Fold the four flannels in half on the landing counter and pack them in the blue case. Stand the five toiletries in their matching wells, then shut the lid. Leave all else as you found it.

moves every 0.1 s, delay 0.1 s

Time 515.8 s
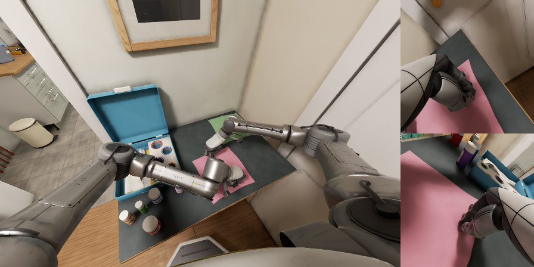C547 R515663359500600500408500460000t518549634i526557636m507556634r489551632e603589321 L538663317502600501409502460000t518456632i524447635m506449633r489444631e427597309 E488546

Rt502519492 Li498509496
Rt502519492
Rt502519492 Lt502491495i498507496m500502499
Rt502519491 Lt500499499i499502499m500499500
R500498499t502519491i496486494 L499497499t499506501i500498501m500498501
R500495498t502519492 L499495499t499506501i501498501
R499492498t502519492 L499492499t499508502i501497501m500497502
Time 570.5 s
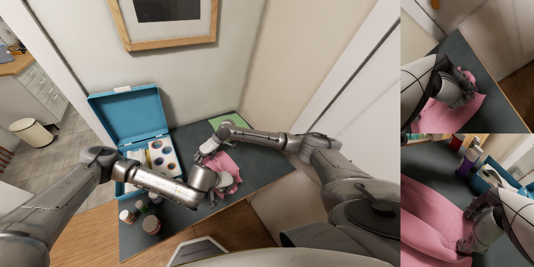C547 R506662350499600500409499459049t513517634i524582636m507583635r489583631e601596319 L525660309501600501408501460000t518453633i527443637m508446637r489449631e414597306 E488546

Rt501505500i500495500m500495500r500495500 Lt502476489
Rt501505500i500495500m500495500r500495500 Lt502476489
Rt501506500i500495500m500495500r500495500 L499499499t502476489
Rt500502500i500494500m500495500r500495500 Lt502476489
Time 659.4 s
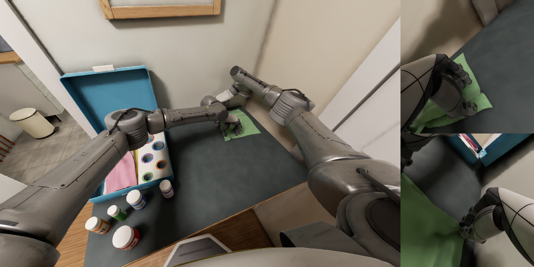C547 R527631420490599513404494472000t517541634i525553635m507552636r489551632e573568340 L539636377507600502403507477042t514478634i525419635m506419635r489419631e443570318 E488546

Rt502516494 L494499496t500503500
Rt502516494 L494499497
Rt502516495 L496499497
Rt502516495
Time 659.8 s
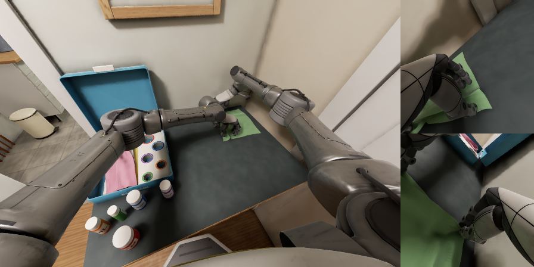C547 R527631420490599513404494472000t517541634i524553635m507552636r489551632e573568340 L537636376507600502403507477043t514479634i525419635m506419635r489419631e440570319 E488546

Rt502516494 L498499498
Rt502516494
Rt502516494
Rt502516494 Lt499503501i500499500
Rt502516494 Lt499507500i500496500m500496500r500496500
Rt502516495 L500498499
Rt502516495 L500497499t499507500
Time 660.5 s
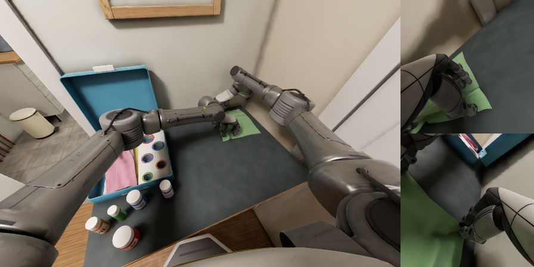C547 R527631420490599513404494472000t517541634i524553635m507552636r489551632e573568340 L537636376507600502403507477046t514480634i525418635m506418635r488418631e440570319 E488546

Rt502516494 L500496499500500500500
Rt502516494 L501496499499500501500t500499500
Rt502516494 L502497499t500497500
Rt502516494 L502498499500500501500
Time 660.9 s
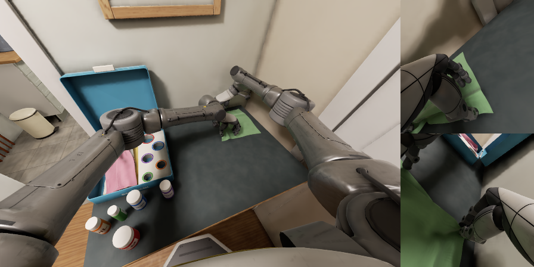C547 R527631420490599513404494472000t517541634i524553635m507552636r489551632e574568340 L537635376506600501403506477055t513486634i525415635m506415635r488415631e441570319 E488546

Rt502516494 L501499500500500502500
Rt502516495 L501499500500500502500t500499500
Rt502516495 L502500499
Rt502516494 L502500499500500501500
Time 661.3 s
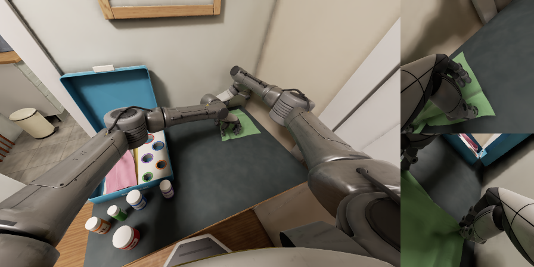C547 R527631420490599513404494472000t517541634i524553635m507552636r489551632e573568340 L538635377504600501403504477052t513484634i525415635m506415635r488415631e444569319 E488546

Rt502516494 L501500499
Rt502516494 L500500499
Rt502516494
Rt502516494
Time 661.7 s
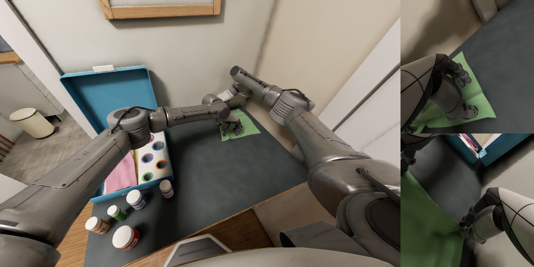C547 R527631420490599513404494472000t517541634i524553635m507552636r489551632e573568340 L539635377503600500403503477052t513483634i525415635m506415635r488415631e446569319 E488546

Rt502516495 L499498498
Rt502516495
Rt502516494 L499499498
Rt502516494 L499501498
Rt502516494 L499502498
Rt502516494 L499502498
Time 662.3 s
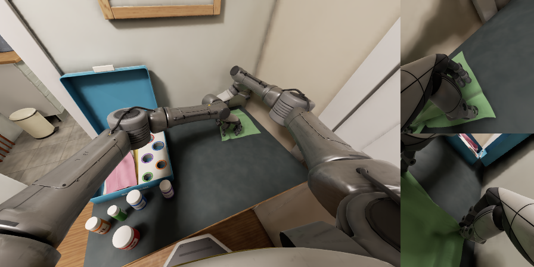C547 R527631420490599513404494472000t517541634i524553635m507552636r489551632e573568340 L539636377503600500403503477052t513483634i525415635m506415635r488415631e446569318 E488546

Rt502516494 L499502498
Rt502516495
Rt502516495
Rt502516494
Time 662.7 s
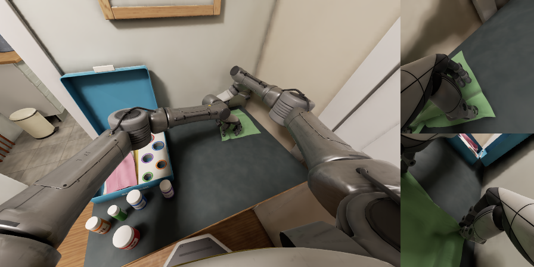C547 R527631420490599513404494472000t517541634i525553635m507552636r489551632e573568340 L539636377502600501403502477052t513483634i525415635m506415635r488415631e446570319 E488546

Rt502516494
Rt502516494
Rt502516494 Lt500499500
Rt502516494
Rt502516495
Rt502516495
Rt502516494
Rt502516494
Rt502516494
Rt502516494 L500502498t501496500i500504500m500504500r500504500
Rt502516494 L500502498500500500500t501493500i500507500m500507500r500507500
Rt502516495 Lt502489500i500510500m500510500r500510500
Rt502516495 Lt502488500i500511500m500510500
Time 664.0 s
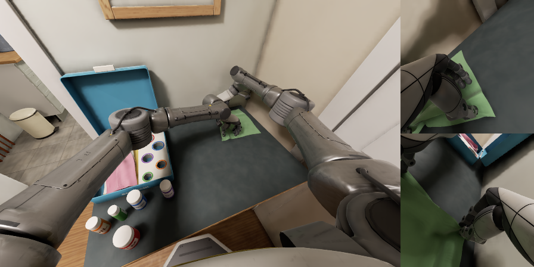C547 R527631420490599513404494472000t517541634i524553635m507552636r489551632e573568340 L539636378501600500403502477046t513483634i525420636m506420635r488420631e447569319 E488546

Rt502516494 Lt500500499i499506500m500505500r500505500
Rt502516494 Lt500498500m500501500r500504500
Rt502516494 Lt501484497i499509498m500504499r500507500
Rt502516494 Lt503470493i498515495m500508497
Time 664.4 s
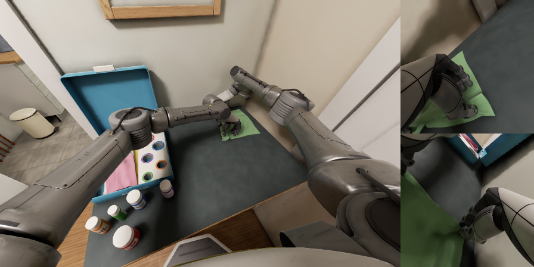C547 R527631420490599513404494472000t517541634i524553635m507552636r489551632e573568340 L539636378502600500403502477038t513481634i525426636m506427635r489428631e447569319 E488546

Rt502516494 L499502498t504462489i498519494m500510497
Rt502516495 Lt502473490i499514495m500508497r500503500
Rt502516495 Lt500488496i499509498m500507499r500505500
Rt502516494 Lt499494498i499506499m500503500r500505500
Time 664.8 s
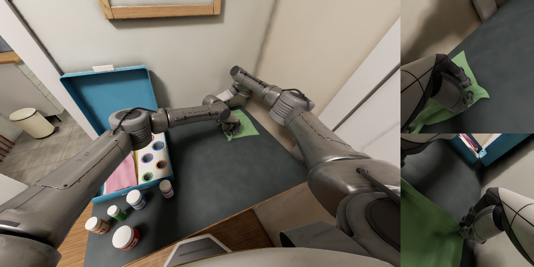C547 R527631420490599513404494472000t517541634i525553635m507552636r489551632e573568340 L539637377502600500403502477000t518454629i524439632m506437632r489434631e447570318 E488546

R499498497t502516494 Lt498500501i500504500m500502501r500505500
Rt502516494 Lt498502502i500503501r500504500
Rt502516494 Lt498504503i500502501m500501501r500503500
Rt502516494 Lt498504502r500503500
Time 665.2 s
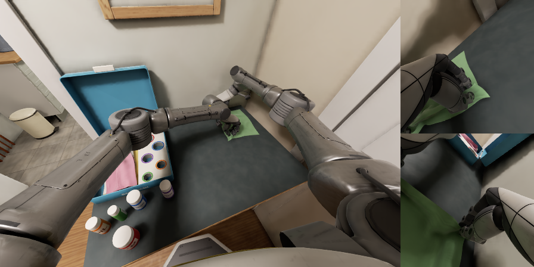C547 R527631420490599513404494472000t517541634i524553635m507552636r489551632e573568340 L539636377502600500403502477001t518457631i524440634m506439634r489440632e446570318 E488546

Rt502516495 Lt499503501m500502500r500503500
Rt502516495 Lt499503501i501500500r500503500
Rt502516494 Lt499503501i501500501m500501501
Rt502516494 Lt499503501i501499501
Rt502516494 Lr500501500
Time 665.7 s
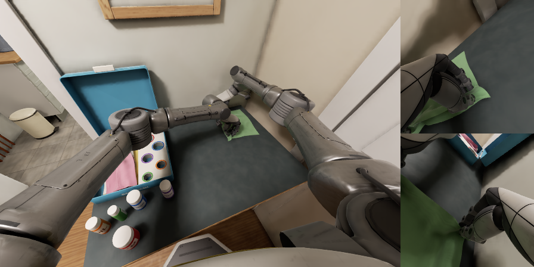C547 R527631420490599513404494472000t517541634i525553635m507552636r489551632e573568340 L539636378502600501403503477004t517461633i524441635m506441635r489444632e446570318 E488546

Rt502516494 Lr500502500
Rt502516494 Li500500501m500501500
Rt502516495 Lt500492498i499505499m500503499
Rt502516495 Lt502481493i498511495m500506497
Rt502516494 Lt503471487i497517492m500509496
Rt502516494 Lt503473488i497517492m500509496r500501500
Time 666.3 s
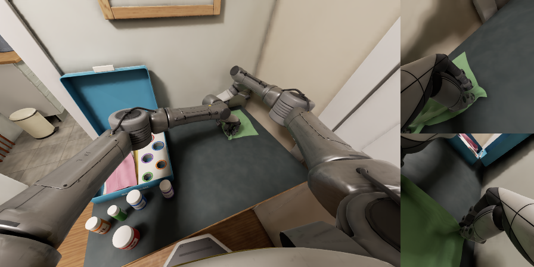C547 R527631420490599513404494472000t517541634i525553635m507552636r489551632e573568340 L540636377503600500403503477000t517457632i524442635m506442634r489446632e446570318 E488546

Rt502516494 Lt503474488
Rt502516494 Lt503473487i499518492m499508496r500502500
Rt502516494 Lt503473487i501519492m499508496
Rt502516495 Lt503473487
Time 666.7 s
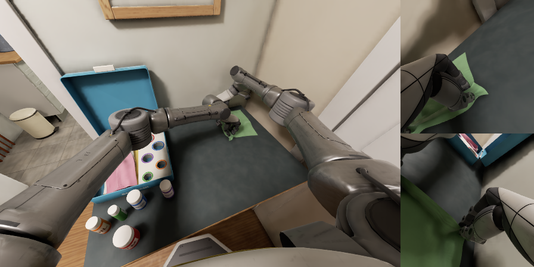C547 R527631420490599513404494472000t517541634i524553635m507552636r489551632e573568340 L540636377502600500403502477000t517457632i518442635m506445634r489447632e447570319 E488546

Rt502516495 Lt503473487
Rt502516494 Lt503473487m500508496
Rt502516494 Lt503473487
Rt502516494 Lt503473487i502519492
Rt502516494 Lt503472487
Rt502516494 L499500498t503472487
Rt502516495 L499498497t503472487i500520491m499509496r500501500
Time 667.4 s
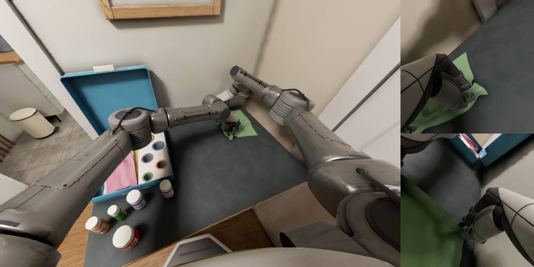C547 R527631420490599513404494472000t517541634i524553635m507552636r489551632e573568340 L539636378502600501403503477000t517457632i520442635m507444634r489448632e447570318 E488546

Rt502516495 L499495497t503472487
Rt502516494 L499492498t503472487
Rt502516494 L499489498t503472487i493518492m498511495
Rt502516494 L499488498t503472487
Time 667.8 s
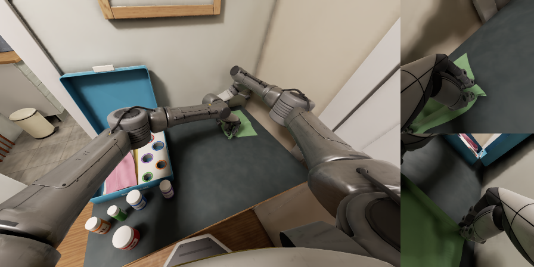C547 R527631420490599513404494472000t517541634i525553635m507552636r489551632e573568340 L539635377502600500403502477000t518455632i529444635m507444635r489448632e446569319 E488546

Rt502516494 L499490498t503473487r500501499
Rt502516494 Lt503472486m501510495
Rt502516495 Lt503472486m501510495
Rt502517494i498489496 Lt503472486
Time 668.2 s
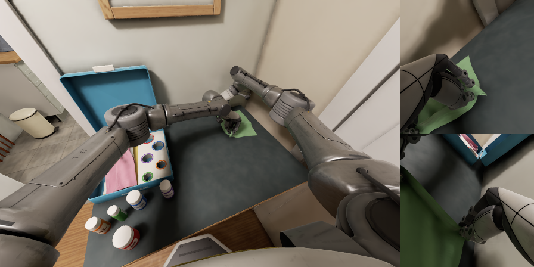C547 R527631420490599513404494472000t517541634i524553635m507552636r489551632e574568340 L539631377502600500403502477000t518455633i530446635m506445635r489448632e445567319 E488546

Rt502521492i497487494m499493496 Lt503472486
Rt503525490i496485493m499492495 Lt503472486
Rt502520493i496488495m499493496 Lt503472486
Rt502517494i498488495m499493497 Lt503472486
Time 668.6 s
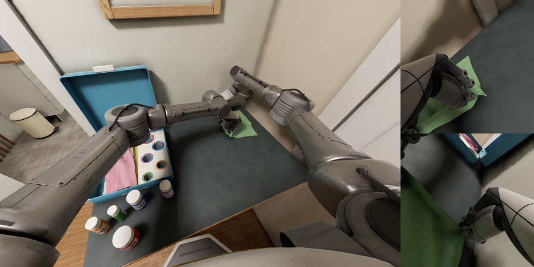C547 R527631420490599513404494472000t517541634i522554636m508552636r489551632e574568340 L539631377502600500403502477000t518455633i530446635m507445635r489448632e445567319 E488546

Rt502517494m498494497 Lt503472486
Rt502517494i496490496 Lt503472486
R499497497501499500500t502520492i495489495m499493496 L500498498t503472486
R499494497t503524490i495487494m500492495 L500494498500499500500t503472486
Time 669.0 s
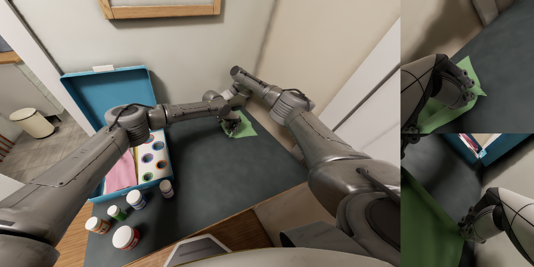C547 R527631420490599513404494472000t517541634i526552635m506552636r489551632e574568340 L539631377502600500403502477000t518455633i530446635m507445635r489448632e445567319 E488546

R499489497501499499500t503527489i495484493m499491495 L500488498500498500500t503472486
R497483496501498498500t503529486i494482491m498490494 L500483497500497501500t503472486
R496478495501497498500t504532485i493481491m499489494e497488502 L500478496500496501500t503472486
R496474495502497498500t504532484i494480490e499484504 L501474496500495501500t503472486
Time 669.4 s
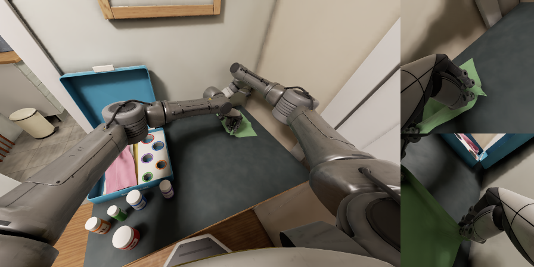C547 R527626419492599514405496469000t517542634i525553636m504551635r489551632e575566340 L540626377501600500404501474000t518455633i530446635m507445635r488448632e445564319 E488546

R496472495502497498500t504532484 L501473495500495501500t503472486
R494472494502497499500t504532484 L501472495500495501500t503472486e498481501
R494472494501498499500t504532484 L500472494500496500500t503472486e498481502
R493472493t504532484 L498472493t503472486
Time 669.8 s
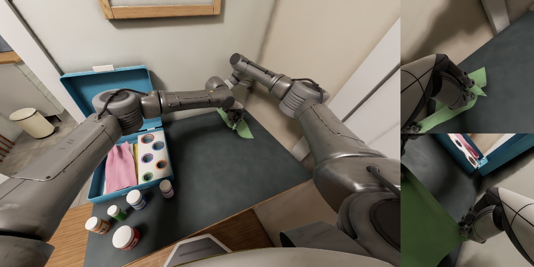C547 R525615418494598516406500465000t517542634i526553636m507551636r489551632e579560340 L540615376500600500406500466000t518455633i530446635m507445635r488448632e443556321 E488546

R493471493t504532484 L495472492t503472486
R492472492t504532484 L493472491t503472486
R491473490t504532484 L492472489t503472486
R491473490t504532484 L490473488t503472486
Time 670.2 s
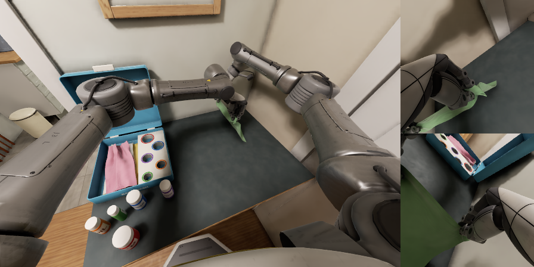C547 R522603415494599516406500465000t517542634i526553636m507551636r489551632e582554339 L538603373500600500406500466000t518455633i530446635m507445635r488448632e439549321 E488546

R490473490t504532484e500486501 L489474488t503472486
R490474489t504532484 L490475488t503472486
R489475489t504532484 L490476488t503472486
R488477488t504532484 L489477487t503472486
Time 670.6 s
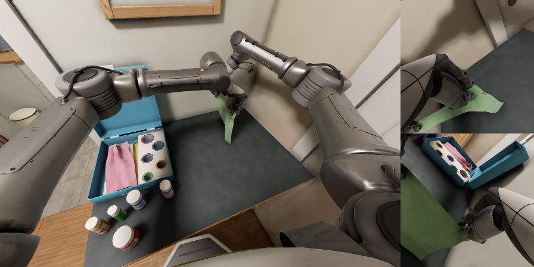C547 R519592411494599516406500465000t517542634i526553636m507551636r489551632e585549338 L534592369500600500406500466000t518455633i530446635m507445635r488447632e432542321 E488546

R487477487t504532484 L488477486t503472486e486485497
R486477486t504532484 L486478485t503472486
R485478486t504532484 L486479484t503472486
R486481487t504532484 L487481486t503472486
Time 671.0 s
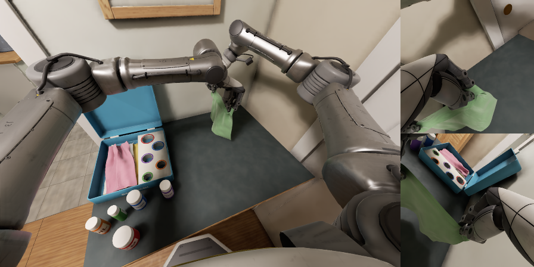C547 R513583406494599516406500465000t517542634i526553636m507551636r489551632e586545338 L528583364500600500406500466000t518455633i530446635m507445635r488447632e425536319 E488546

R488484488t504532484 L489485488t503472486
R491489491t504532484 L492489490t503472486
R494492494t504532484 L495492492t503472486
Rt504532484 L497496496t503472486
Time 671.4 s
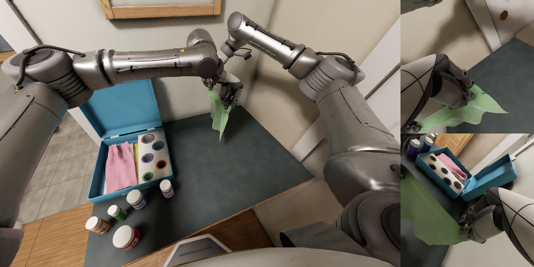C547 R509577402494599516406500465000t517542634i526553636m507551636r489551632e587542338 L524577360500600500406500466000t518455633i530446635m507445635r488447632e419532318 E488546

Rt504532484 Lt503472486
Rt504532484 Lt503472486
Rt504532484 Lt503472486
Rt504532484 Lt503472486
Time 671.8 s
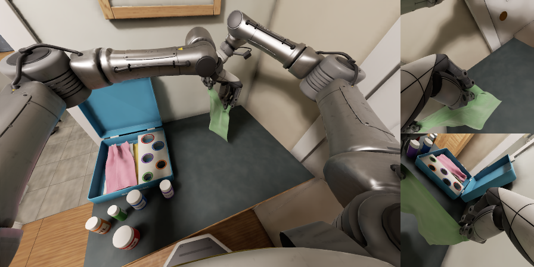C547 R509577401494599516406500465000t517542634i526553636m507551636r489551632e587542337 L524577359500600500406500466000t518455633i530446635m507445635r488447632e418532318 E488546

Rt504532484 Lt503472486
Rt504532484 Lt503472486
Rt504532484 Lt503472486
Rt504532484 Lt503472486
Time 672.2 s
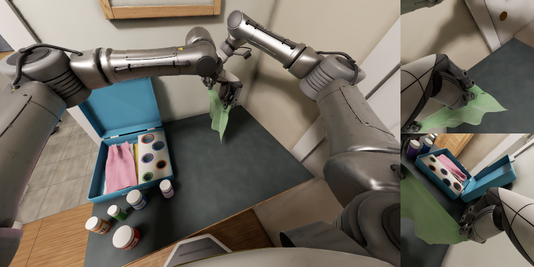C547 R509577401494599516406500465000t517542634i526553636m507551636r489551632e587542337 L524577359500600500406500466000t518455633i530446635m507445635r488447632e418532318 E488546

Rt504532484 Lt503472486
Rt504532484 Lt503472486
Rt504532484 Lt503472486
Rt504532484 Lt503472486
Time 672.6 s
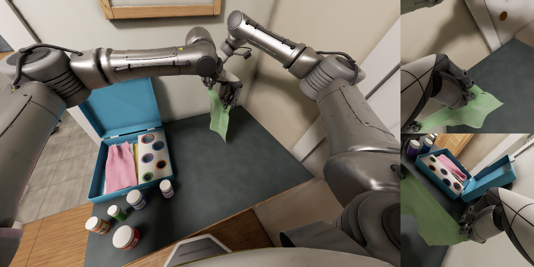C547 R509577401494599516406500465000t517542634i526553636m507551636r489551632e587542337 L524577359500600500406500466000t518455633i530446635m507445635r488447632e418532318 E488546

Rt504532484 Lt503472486
Rt504532484 Lt503472486
Rt504532484 Lt503472486
Rt504532484 Lt503472486
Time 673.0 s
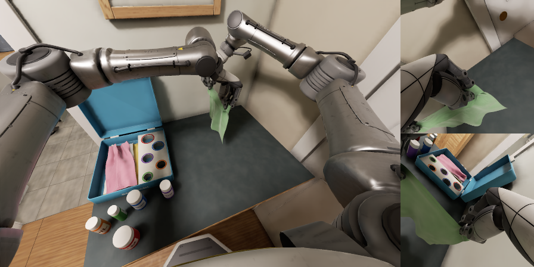C547 R509577401494599516406500465000t517542634i526553636m507551636r489551632e587542337 L524577359500600500406500466000t518455633i530446635m507445635r488447632e418532318 E488546

Rt504532484 Lt503472486
Rt504532484 Lt503472486
Rt504532484 Lt503472486
Rt504532484 Lt503472486
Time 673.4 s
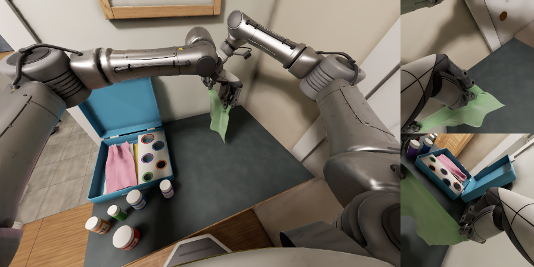C547 R509577401494599516406500465000t517542634i526553636m507551636r489551632e587542337 L524577359500600500406500466000t518455633i530446635m507445635r488447632e418532318 E488546

Rt504532484 Lt503472486
Rt504532484 Lt503472486
Rt504532484 Lt503472486
Rt504532484 Lt503472486
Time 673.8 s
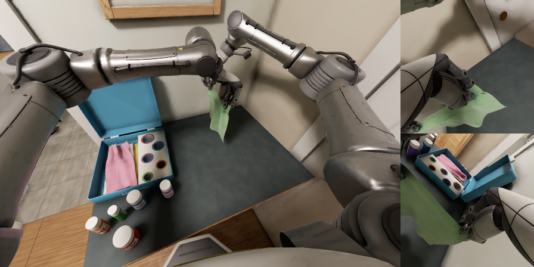C547 R509577401494599516406500465000t517542634i526553636m507551636r489551632e587542337 L524577359500600500406500466000t518455633i530446635m507445635r488447632e418532318 E488546

Rt504532484 Lt503472486
Rt504532484 Lt503472486
Rt504532484 Lt503472486
Rt504532484 Lt503472486 B497504501
Rt504532484 Lt503472486 B489515502
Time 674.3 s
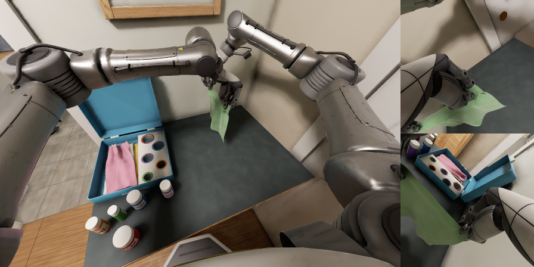C547 R509577401494599516406500465000t517542634i526553636m507551636r489551632e587542337 L524577359500600500406500466000t518455633i530446635m507445635r488447632e418532318 E488546

R497498497t504532484 Lt503472486 B480527503
Rt504532484 Lt503472486 B475534504
Rt504532484 L495496493t503472486 B475534504
R499499499501499500500t504532484 Lt503472486 B480527504
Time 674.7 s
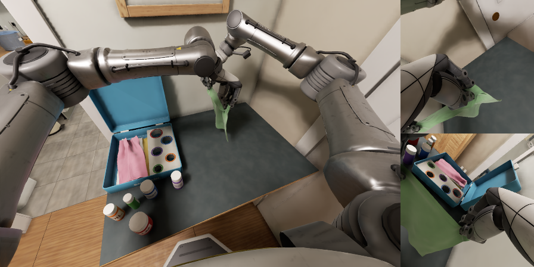C547 R508576401494599516406500465000t517542634i526553636m507551636r489551632e589542339 L523576359500600500406500466000t518455633i530446635m507445635r488447632e419531319 E488546

Rt504532484 Lt503472486 B489514502
Rt504532484 Lt503472486
Rt504532484 Lt503472486
Rt504532484 Lt503472486
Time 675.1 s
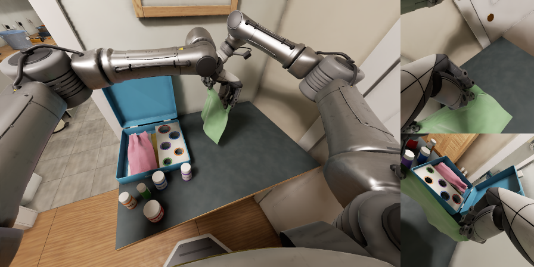C547 R509577402494598516407500464000t517542634i526553636m507551636r489551632e587542338 L524577360500600500406500466000t518455633i530446635m507445635r488447632e419532318 E488546

Rt504532484 Lt503472486
Rt504532484 Lt503472486
Rt504532484 Lt503472486
Rt504532484 Lt503472486
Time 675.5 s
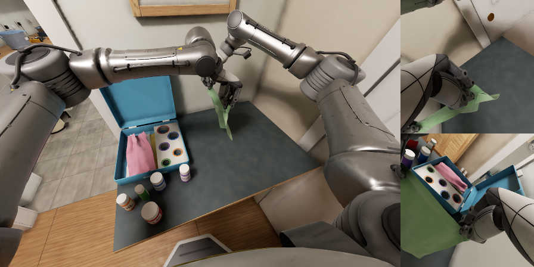C547 R509576401494598517407500464000t517542634i526553636m507551636r489551632e587542338 L524577359500600500406500466000t518455633i530446635m507445635r488447632e419532318 E488546

Rt504532484 Lt503472486
R500501500t504532484 Lt503472486
R499499498t504532484 L499499498t503472486
Rt504532484 Lt503472486
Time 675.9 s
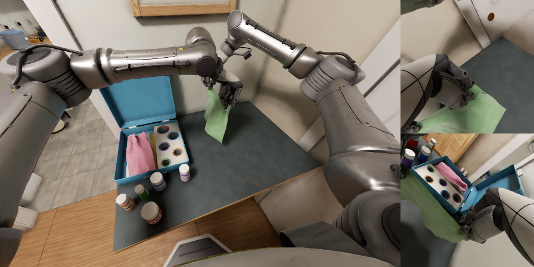C547 R509577401494598516407500464000t517542634i526553636m507551636r489551632e586542337 L524577359500600500406500466000t518455633i530446635m507445635r488447632e418532317 E488546

Rt504532484 Lt503472486
R499499499t504532484 Lt503472486
Rt504532484 Lt503472486
Rt504532484 Lt503472486
